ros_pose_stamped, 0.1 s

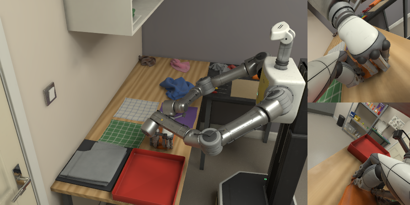R 616 186 19, 1 2 -100, 0 100 2, 0, tips 17 40 134, 27 53 135, 9 53 136, -12 52 131. L 699 183 19, -1 -2 -100, 0 100 -2, 0, tips 17 -41 134, 27 -53 136, 5 -54 135, -11 -51 131. Base. Camera 493 1594 1195, 13 -84 -53, -99 -15 0
right_pose: {position: {x: 0.6163, y: 0.1861, z: 0.0193}, orientation: {x: 0.000, y: 1.000, z: 0.010, w: 0.003}}
right_gripper: {position: 0.0000}
right_thumb: {thumb_x: 0.0168, thumb_y: 0.0402, thumb_z: 0.1342}
right_index: {index_x: 0.0269, index_y: 0.0529, index_z: 0.1354}
right_middle: {middle_x: 0.0087, middle_y: 0.0526, middle_z: 0.1361}
right_ring: {ring_x: -0.0115, ring_y: 0.0518, ring_z: 0.1315}
left_pose: {position: {x: 0.6988, y: 0.1835, z: 0.0189}, orientation: {x: 0.002, y: -1.000, z: 0.009, w: 0.004}}
left_gripper: {position: 0.0000}
left_thumb: {thumb_x: 0.0169, thumb_y: -0.0409, thumb_z: 0.1344}
left_index: {index_x: 0.0273, index_y: -0.0534, index_z: 0.1355}
left_middle: {middle_x: 0.0055, middle_y: -0.0538, middle_z: 0.1348}
left_ring: {ring_x: -0.0112, ring_y: -0.0513, ring_z: 0.1311}
base: {forward: 0.0000, left: 0.0000, turn_left: 0.000}

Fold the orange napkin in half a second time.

right_pose: {position: {x: 0.6160, y: 0.1855, z: 0.0167}, orientation: {x: 0.001, y: 1.000, z: 0.010, w: 0.001}}
right_gripper: {position: 0.0083}
right_thumb: {thumb_x: 0.0148, thumb_y: 0.0328, thumb_z: 0.1332}
right_index: {index_x: 0.0253, index_y: 0.0685, index_z: 0.1359}
right_middle: {middle_x: 0.0081, middle_y: 0.0698, middle_z: 0.1356}
right_ring: {ring_x: -0.0115, ring_y: 0.0692, ring_z: 0.1321}
left_pose: {position: {x: 0.6984, y: 0.1842, z: 0.0149}, orientation: {x: 0.001, y: -1.000, z: 0.009, w: 0.004}}
left_gripper: {position: 0.0067}
left_thumb: {thumb_x: 0.0154, thumb_y: -0.0344, thumb_z: 0.1329}
left_index: {index_x: 0.0262, index_y: -0.0656, index_z: 0.1356}
left_middle: {middle_x: 0.0066, middle_y: -0.0699, middle_z: 0.1353}
left_ring: {ring_x: -0.0112, ring_y: -0.0693, ring_z: 0.1322}
